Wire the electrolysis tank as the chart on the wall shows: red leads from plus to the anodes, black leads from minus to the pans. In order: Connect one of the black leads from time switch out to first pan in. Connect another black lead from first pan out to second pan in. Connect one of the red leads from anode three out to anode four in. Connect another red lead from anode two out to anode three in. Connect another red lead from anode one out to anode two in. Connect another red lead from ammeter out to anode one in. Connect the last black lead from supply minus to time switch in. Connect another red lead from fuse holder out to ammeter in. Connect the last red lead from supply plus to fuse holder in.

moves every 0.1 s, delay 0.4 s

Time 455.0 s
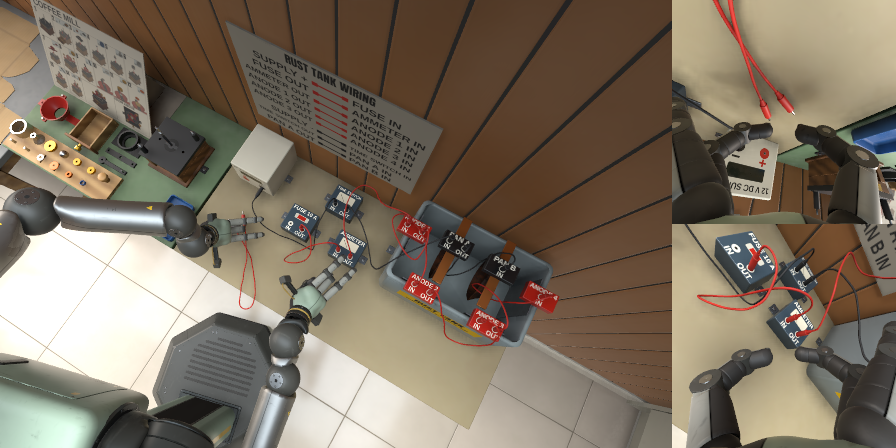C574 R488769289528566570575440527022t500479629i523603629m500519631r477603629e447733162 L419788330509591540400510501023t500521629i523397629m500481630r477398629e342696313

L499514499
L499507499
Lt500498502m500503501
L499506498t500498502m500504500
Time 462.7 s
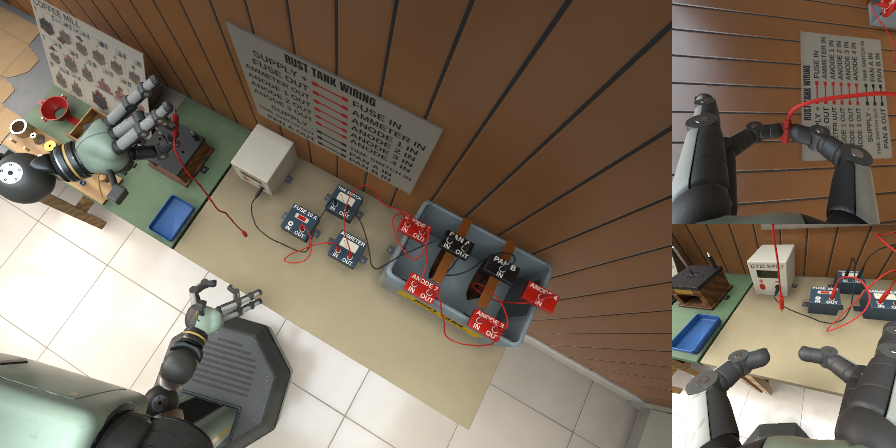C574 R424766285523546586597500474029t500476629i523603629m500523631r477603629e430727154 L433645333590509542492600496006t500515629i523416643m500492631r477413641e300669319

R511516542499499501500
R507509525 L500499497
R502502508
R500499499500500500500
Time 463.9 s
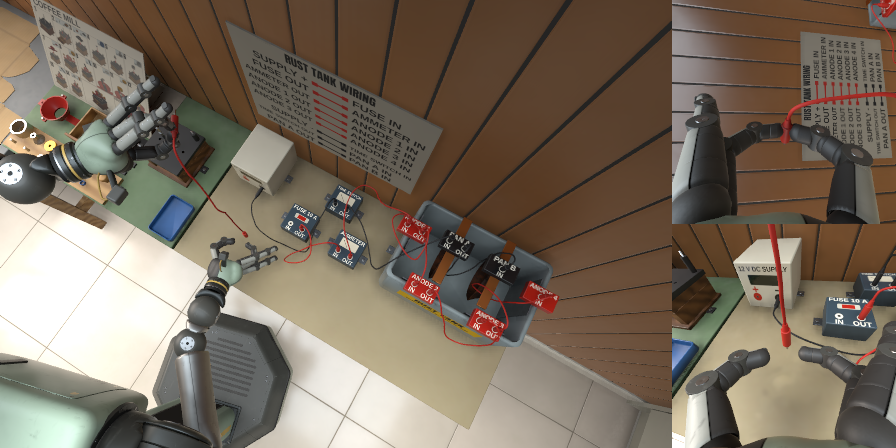C574 R432777316522546586597501474029t500476629i523603629m500523631r477603629e431740179 L433646333590509542492600496006t500515629i523416643m500492631r477413641e300669319

hold
R508500512499500501500t500504500m500496500
R514500523498500502500t500505499i500498501m500495498r500499501
R511500518498500501500t500503500i500499500m500499500r500500501
R504500506t500504500m500497500
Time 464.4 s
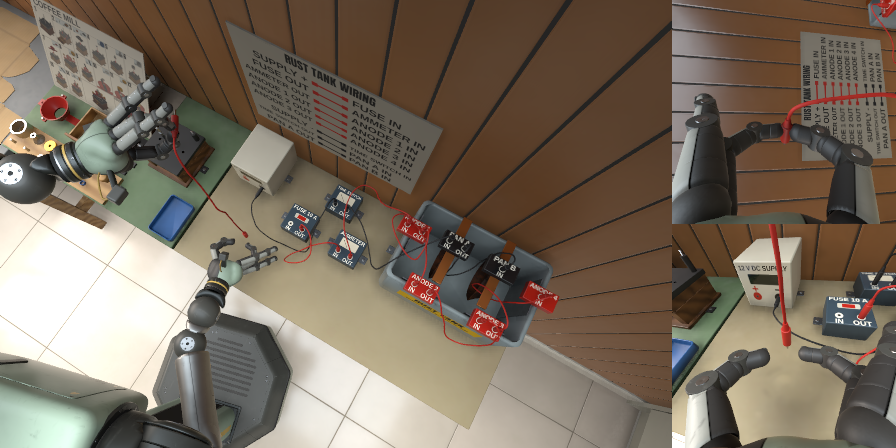C574 R432778315522546586597501474029t500476629i523603629m500523631r477603629e431740179 L433646333590509542492600496006t500515629i523416643m500492631r477413641e300669319

Ri500501499m500496501
Rt500503500
Rt500503500i500501500m500495500r500501499
Rt500503500m500495500
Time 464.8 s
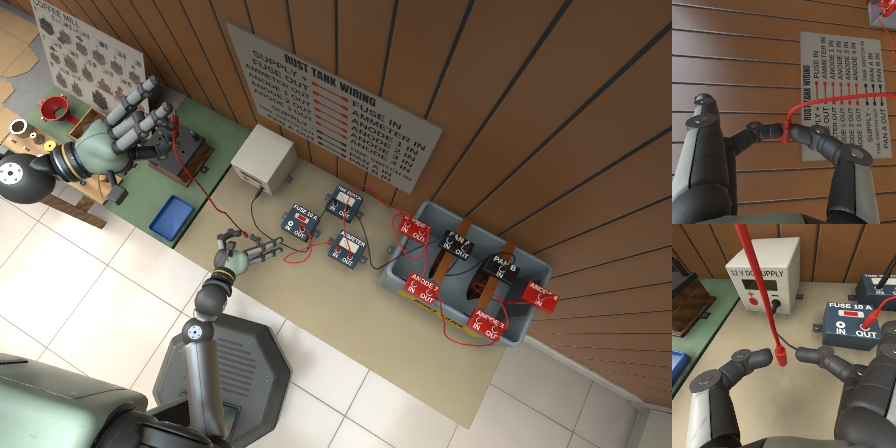C574 R435778322522549585597502474023t500479629i523601630m500520630r477603629e432742185 L434646334590509542492600496006t500515629i523416643m500492631r477413641e300669319

Rt500503500m500495500
Rt500504500m500495500
Rt500504500m500495500
Rt500500499m500499499
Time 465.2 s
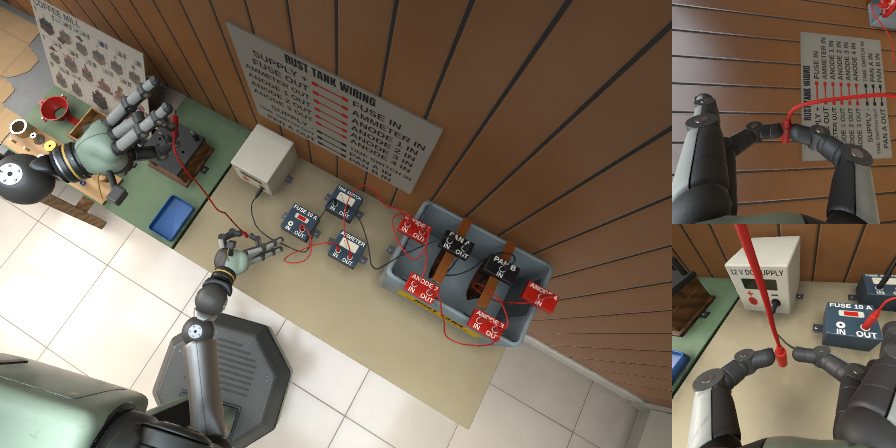C574 R435778322522548585597502474015t500482629i523603628m500515631r477601630e432742185 L433646333590509542492600496006t500515629i523416643m500492631r477413641e300669319

Rt500504497i500497502m500492495r500499500
Rt500508494i500494505m500485490r500497503
Rt500512492i500494505m500481487r500494505
Rt500511493i500494505m500483489r500494505
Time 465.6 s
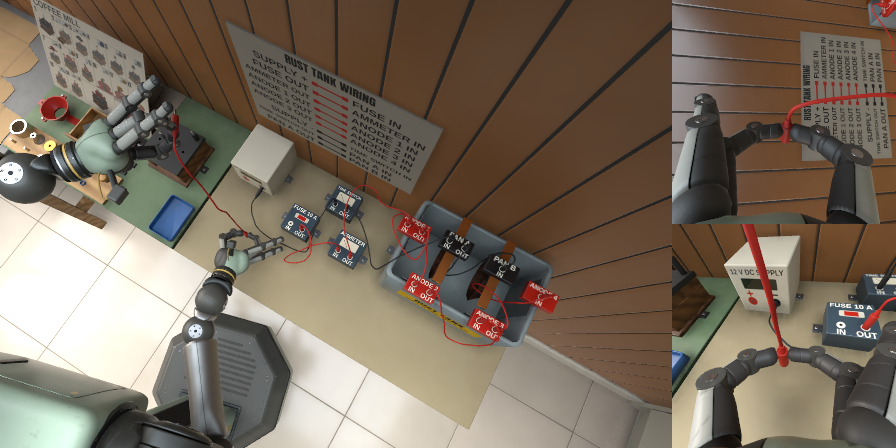C574 R435778322522548585597502474009t500485630i523603629m500511632r477601630e432742185 L433646333590509542492600496006t500515629i523416643m500492631r477413641e300669319

Rt500512493i500494505m500482489r500493505
Ri500493505r500494504
Ri500493504r500496503
Ri500493504r500495503
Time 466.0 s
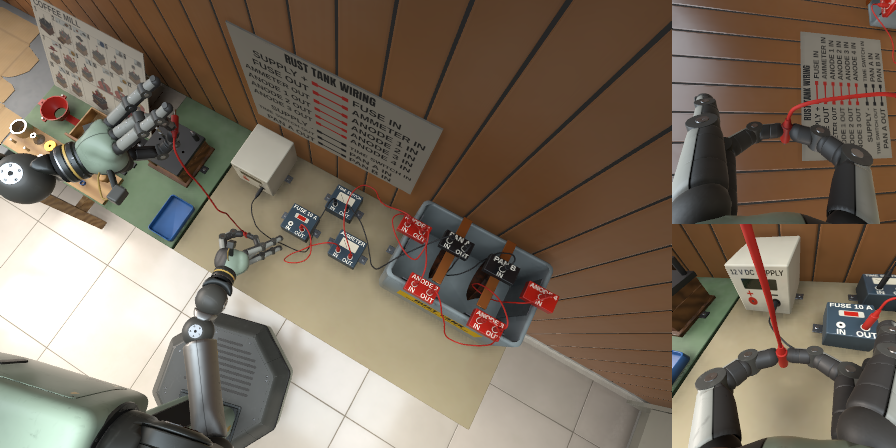C574 R435778322522548585597502474006t500486628i523598633m500509630r477597634e432742185 L433646333590509542492600496006t500515629i523416643m500492631r477413641e300669319

Ri500493504m500482488r500495503 L500501499
R496500502499499498500i500493504r500497502 L498509501497500499500
R491501506498498496500i500493504r500497501 L496521504493499498500e493513494
R490501508495495491500i500494503r500497501 L494534508489498497500e487522492
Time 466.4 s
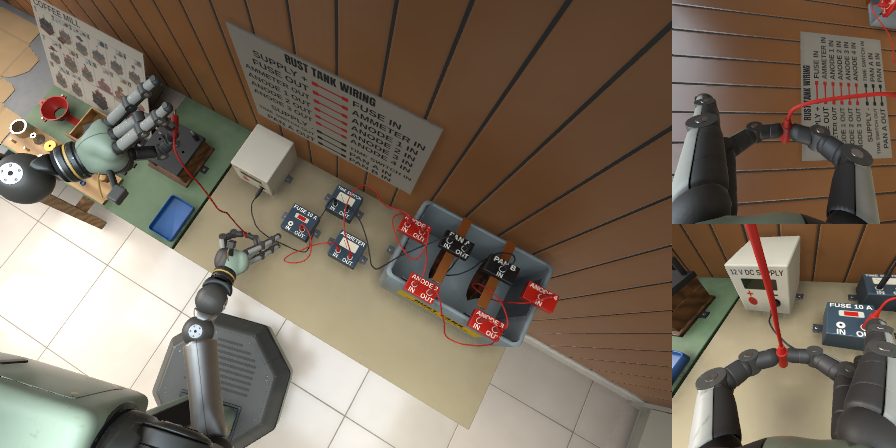C574 R435778322522548585597502474005t500486628i523589639m500509630r477591639e432742185 L433646333590509542492600496006t500515629i523416643m500492631r477413641e300669319

R492501506493492487500 L492545510486498497500
R493501505492491486500t500511494i500496501r500496502 L492549511485497496500
R494500505492491486500r500495502 L492548511485497496500
R494500505492491486500e505502517 L492548510485497496500
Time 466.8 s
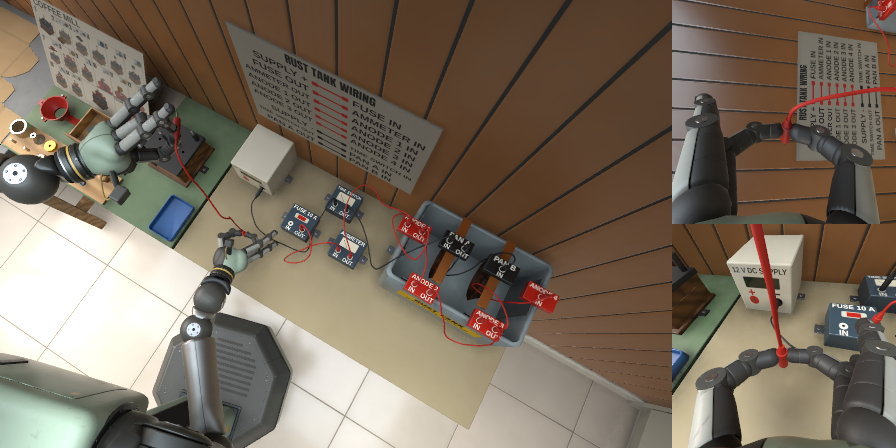C574 R433779324522549584597497477005t500486628i523582643m500509630r477585642e431743188 L432652335590510542494599489006t500515629i523416643m500492631r477413641e297674317

R494501505492491486500e506502517 L492547510486497496500
R494501505492491486500e504502517 L494538508489497497500
R494501505492491486500e503502517 L496527506492498498500
R494500505492490486500 L499513502495499498500
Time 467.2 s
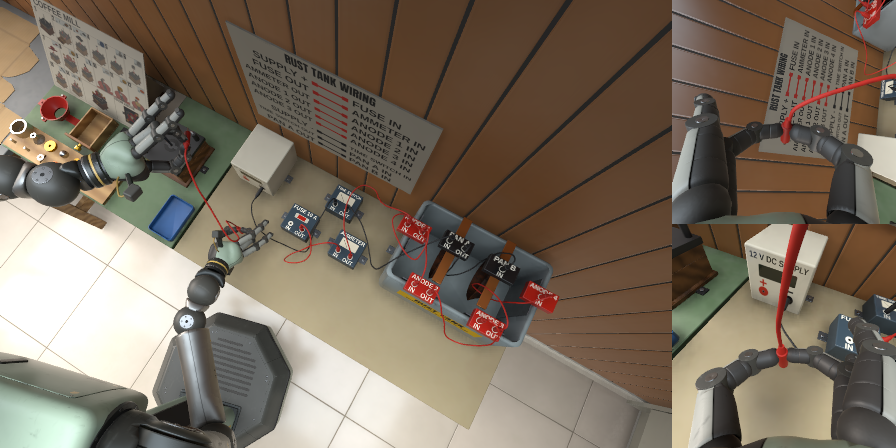C574 R430779327522554581596474491005t500486628i523577645m500509630r477580644e433744194 L429673341589515543501594467006t500515629i523416643m500492631r477413641e290688310

R495501505492490487500 L500504500
R495501505492490488500
R494501506492490487500
R495501506492489487500
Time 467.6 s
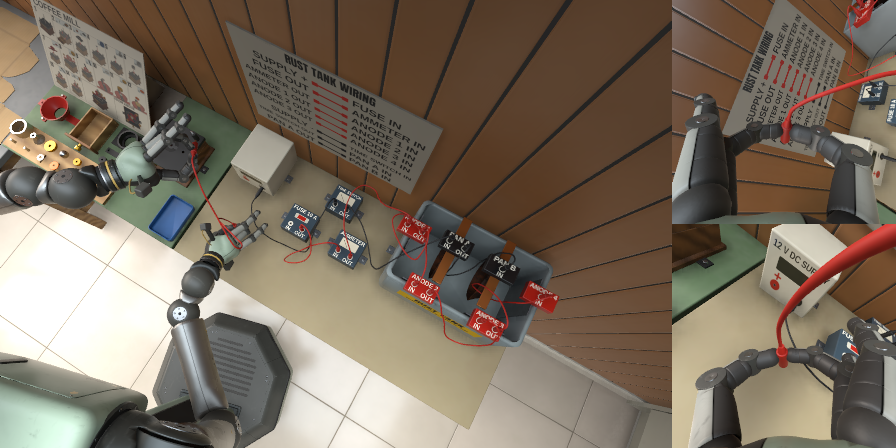C574 R427780329523559577589454509005t500486628i523577645m500509630r477578645e434745201 L426688345588517544506588453006t500515629i523416643m500492631r477413641e288694306

R494501506491489487500
R495502506491489487500
R495501506492489488500e508499520
R496502506492488488500
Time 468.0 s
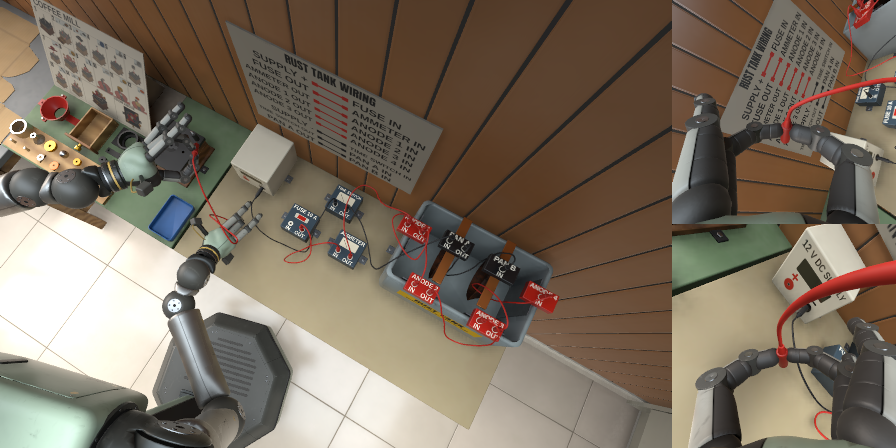C574 R425781332523563574575440528005t500486628i523577645m500509630r477578645e436745208 L426688345588517544507587452006t500515629i523416643m500492631r477413641e288694306

R496502506492488488500
R496502506492488489500
R496502506492488489500
R496502507492488489500
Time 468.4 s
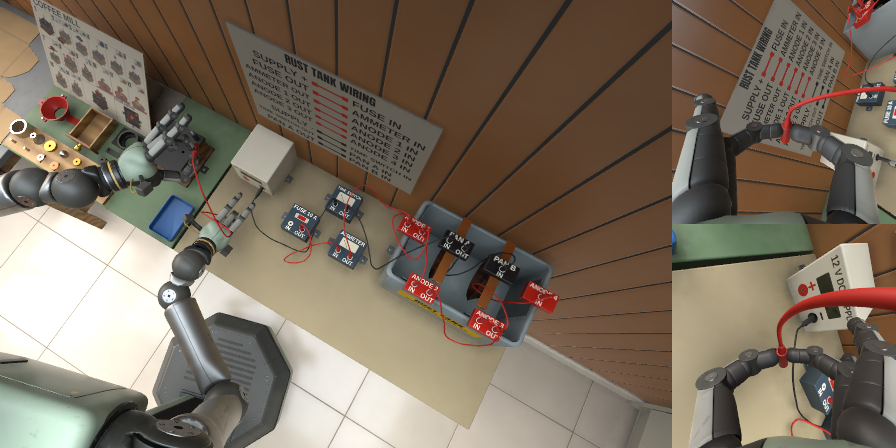C574 R422782335523568570556432547005t500486628i523577645m500509630r477578645e439744216 L426688345588517544507588452006t500515629i523416643m500492631r477413641e288694306

R497502507492488489500
R497502507492487489500
R498503507492487490500
R498503506492487490500
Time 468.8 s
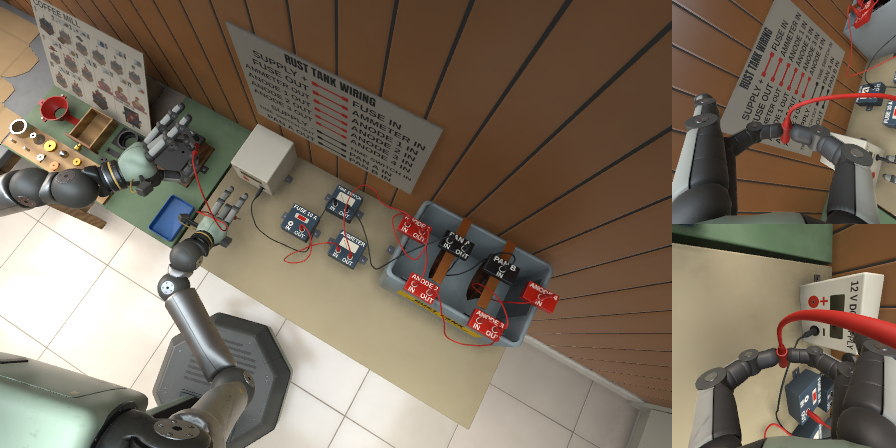C574 R421783338523572565534431564005t500486628i523577645m500509630r477578645e441743224 L426688345588517544507588452006t500515629i523416643m500492631r477413641e288694306

R498503506492487490500
R498503507492486490500
R499503507492486491500
R500503507492486491500
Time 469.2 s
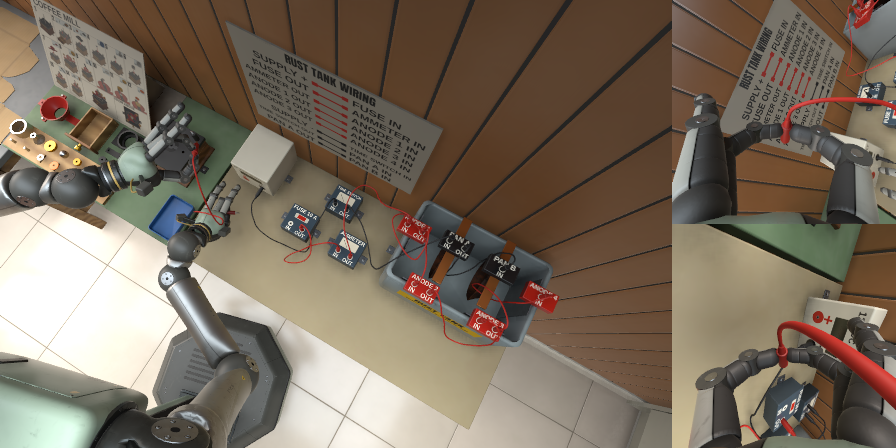C574 R419785341523576561510436576005t500486628i523577645m500509630r477578645e443741231 L426688345588517544507588452006t500515629i523416643m500492631r477413641e288694306

R500503507492487491500
R500503507492486491500
R500503507492485491500
R501504506492485491500
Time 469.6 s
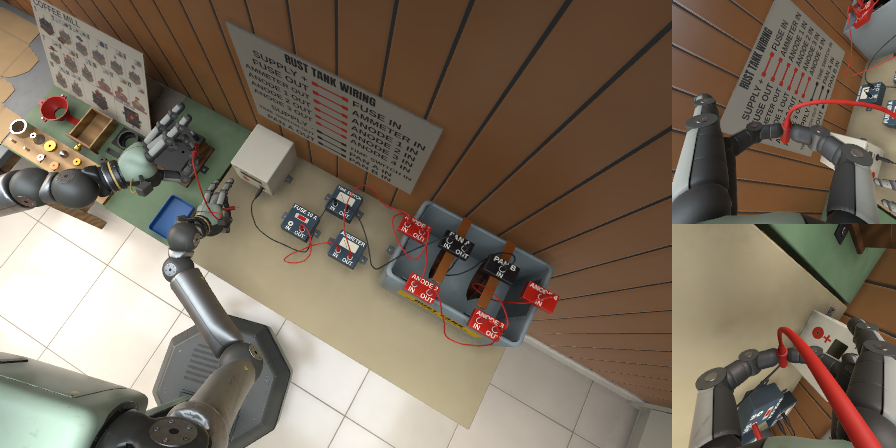C574 R418787344522580556484446583005t500486628i523577645m500509630r477578645e446739236 L426688345588517544507588452006t500515629i523416643m500492631r477413641e288694306

R502504507492485492500
R502504507492486492500
R502504506493486492500
R502503506493485493500
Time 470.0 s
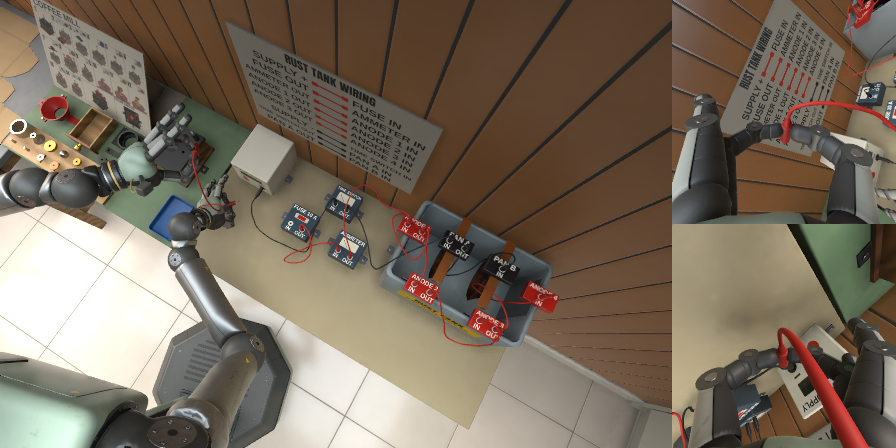C574 R418789348523583551460460583005t500486628i523577645m500509630r477578645e446737241 L426688345588517544507588452006t500515629i523416643m500492631r477413641e288694306

R503504506492484493500
R503503506492484493500
R504503506492485493500
R503504506492485493500
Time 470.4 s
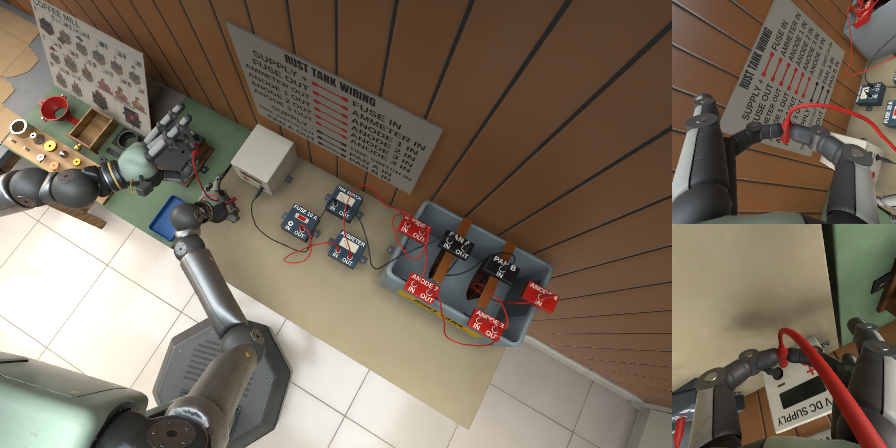C574 R419791351523586546438476575005t500486628i523577645m500509630r477578645e446735245 L426688345588517544507588452006t500515629i523416643m500492631r477413641e288694306

R503504506493486494500
R503502504495488495500
R502501502496491497500
R502500501
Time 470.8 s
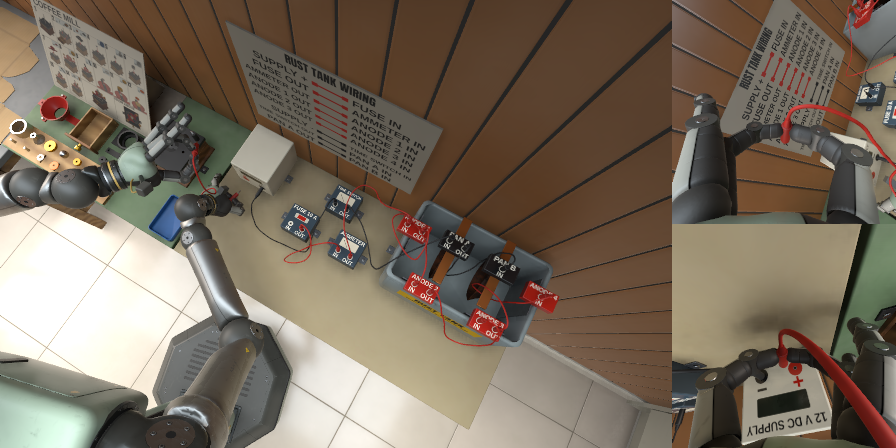C574 R420793354522589540421492560005t500486628i523577645m500509630r477578645e445733249 L426688345588517544507588452006t500515629i523416643m500492631r477413641e288694306

hold
hold
hold
hold
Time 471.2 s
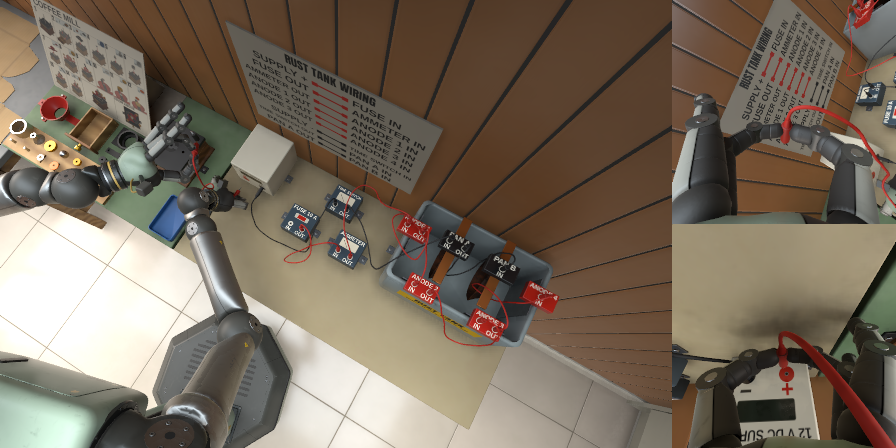C574 R421795356521591537412502547005t500486628i523577645m500509630r477578645e445732252 L426688345588517544507588452006t500515629i523416643m500492631r477413641e288694306

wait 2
R502498499
hold
R501499499
hold
R500499500t500513492i500501500m500478484
R503499506t500517489m500474479
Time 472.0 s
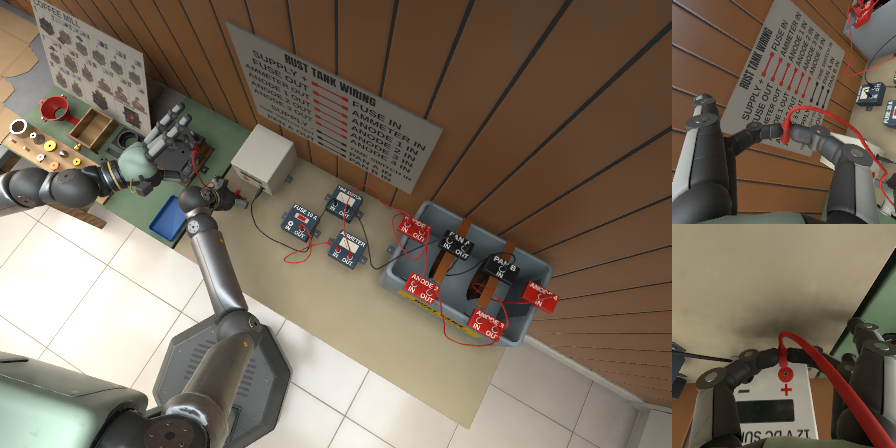C574 R422795356521591537412501547005t500486628i523577645m500509630r477578645e445732252 L426688345588517544507588452006t500515629i523416643m500492631r477413641e288694306

R505500511m500473478
R506500511t500518489m500472478
R504500507r500499500
R503499503m500472477
R502499500t500518488
